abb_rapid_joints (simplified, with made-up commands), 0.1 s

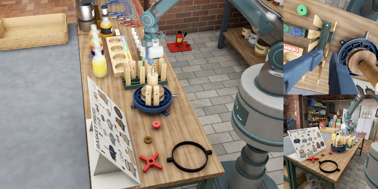R joints 34 46 90 1 44 -40, 542 -337 174, 0 1 -100, -11 99 1, 22. Torso joints 284. Camera 700 940 1034, -7 -76 -65, -100 9 -1
MoveAbsJ [33.5,45.8,89.8,0.7,44.4,-40.4], v10, fine, tool0;
g_MoveTo 21.6;
Set_torso [284.4];

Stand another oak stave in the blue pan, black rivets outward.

MoveAbsJ [33.8,46.9,89.4,0.2,43.1,-40.3], v100, fine, tool0;
